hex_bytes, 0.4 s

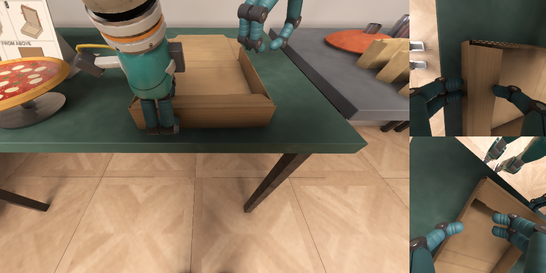R 109 101 293, -14 98 -12, -78 -18 -59, 45, tips 0 -32 129, 12 30 131, -12 30 131. L -67 180 224, 0 93 36, -3 -36 93, 46, tips 0 32 129, 12 -30 130, -12 -30 130. Base. Head 0 50. Camera 216, 0 76 64, 100 0 0

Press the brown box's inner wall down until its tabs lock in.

68284B8E38D17AFB25A41800800800800800800800800800800800800800800800A3F800800800800800800800800800800800800800800
